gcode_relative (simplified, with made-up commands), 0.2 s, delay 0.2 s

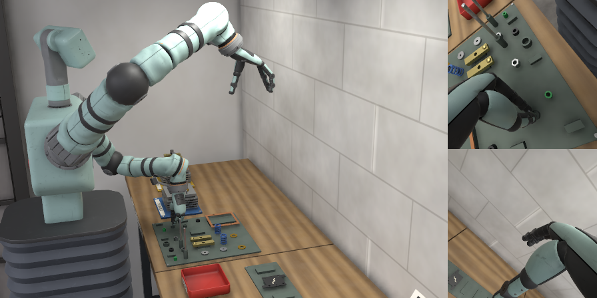R 484 -284 1464, 0 0 -100, 100 0 0, 81, tips 13 -10 103, 18 89 104, 3 90 105. L 326 165 912, -19 40 -90, -24 87 44, 0, tips 12 -30 105, 14 -44 106, 6 -37 57. Base. Camera 85 -1639 1756, 22 93 -30, 97 -24 -3

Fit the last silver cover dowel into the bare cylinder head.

T2 G91 G1 X0.2 Y0.5 Z0.2 A-0.6 B-0.5 C0.0 S0.3
T2 M100 (thumb) 1.6 -0.2 -0.4
T2 M100 (index) 0.0 -1.2 -0.1
